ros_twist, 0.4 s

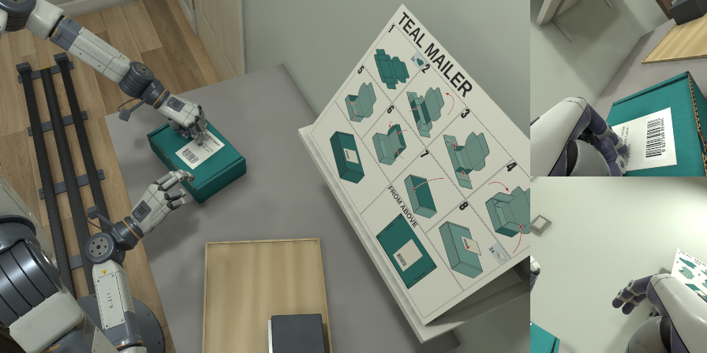R 424 -91 155, 89 -1 -46, 46 0 89, 62, tips 15 8 124, 24 85 126, 6 86 126, -10 41 66, -21 39 59. L 565 56 79, 13 -31 -94, -37 87 -33, 0, tips 21 -44 80, 16 -56 127, 6 -43 74, -10 -40 66, -22 -39 60. Base. Camera 170 -659 1096, 37 41 -83, 74 -67 0

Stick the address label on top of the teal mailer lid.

right_twist: {linear: {x: 0.000, y: 0.000, z: 0.000}, angular: {x: 0.00, y: 0.00, z: 0.00}}
right_gripper: {position: 0.062}
right_thumb: {thumb_x: 0.000, thumb_y: 0.000, thumb_z: 0.000}
right_index: {index_x: 0.000, index_y: 0.000, index_z: 0.000}
right_middle: {middle_x: 0.000, middle_y: 0.000, middle_z: 0.000}
right_ring: {ring_x: 0.000, ring_y: 0.000, ring_z: 0.000}
right_little: {little_x: 0.000, little_y: 0.000, little_z: 0.000}
left_twist: {linear: {x: -0.104, y: 0.004, z: -0.008}, angular: {x: 0.00, y: 0.00, z: 0.00}}
left_gripper: {position: 0.000}
left_thumb: {thumb_x: 0.000, thumb_y: 0.000, thumb_z: 0.000}
left_index: {index_x: 0.001, index_y: 0.013, index_z: -0.003}
left_middle: {middle_x: 0.000, middle_y: 0.000, middle_z: 0.000}
left_ring: {ring_x: 0.000, ring_y: 0.000, ring_z: 0.000}
left_little: {little_x: 0.000, little_y: 0.000, little_z: 0.000}
cmd_vel: {linear: {x: 0.000, y: 0.000}, angular: {z: 0.000}}
